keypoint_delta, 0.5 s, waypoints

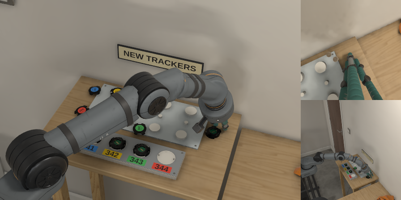R 244 1090 1046, 24 88 40, 97 -23 -7, 24. Base. Camera 1104, 1 69 73, 100 -1 0

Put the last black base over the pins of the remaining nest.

R481500448496502501504500500
